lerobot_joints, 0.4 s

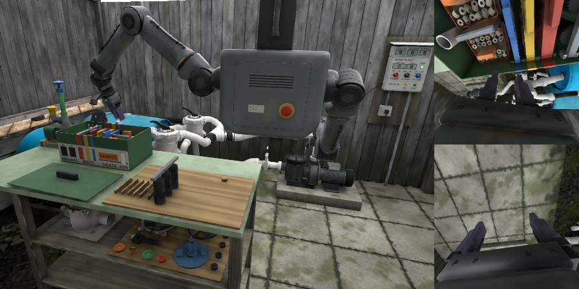R joints 27 1 4 72 -2 -99 -2, 582 -279 782, 0 0 -100, 0 100 0, 94. L joints -3 133 -75 89 18 49 86, 225 739 1037, 31 -16 -94, 46 89 0, 36. Torso joints 411. Base. Camera -931 -18 1373, 92 20 -35, 22 -98 2
{"right_j1.pos": 27.0, "right_j2.pos": 1.5, "right_j3.pos": 3.7, "right_j4.pos": 71.9, "right_j5.pos": -2.2, "right_j6.pos": -98.9, "right_j7.pos": -1.7, "right_grip.pos": 100, "left_j1.pos": -3.4, "left_j2.pos": 133.1, "left_j3.pos": -75.3, "left_j4.pos": 89.3, "left_j5.pos": 18.2, "left_j6.pos": 48.7, "left_j7.pos": 86.1, "left_grip.pos": 39, "t1.pos": 411.0, "forward.pos": 0.0, "left.pos": 0.0, "turn_left.pos": 0.0}

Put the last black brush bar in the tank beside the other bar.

{"right_j1.pos": 26.9, "right_j2.pos": 1.6, "right_j3.pos": 3.8, "right_j4.pos": 72.0, "right_j5.pos": -2.3, "right_j6.pos": -99.0, "right_j7.pos": -1.8, "right_grip.pos": 100, "left_j1.pos": -3.5, "left_j2.pos": 133.2, "left_j3.pos": -75.3, "left_j4.pos": 89.8, "left_j5.pos": 18.2, "left_j6.pos": 48.4, "left_j7.pos": 86.0, "left_grip.pos": 39, "t1.pos": 411.0, "forward.pos": -1.6, "left.pos": -6.5, "turn_left.pos": 0.3}
